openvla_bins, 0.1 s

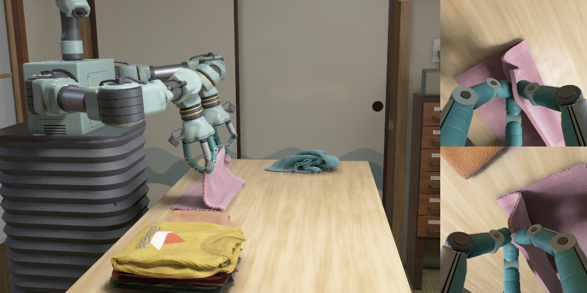R -36 63 1457, 25 94 24, -34 -15 93, 1, tips 0 -9 143, 8 4 143, -7 1 143. L 10 14 1692, 25 94 23, 95 -19 -23, 2, tips 0 11 144, 7 -4 143, -6 -4 142. Base. Camera 1290, -3 -98 -20

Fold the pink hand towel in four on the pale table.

127 129 128 128 128 128 17 128 128 128 128 128 128 128 128 128 128 128 128 128 128 128 19 128 128 128 128 128 128 128 128 128 128 128 128
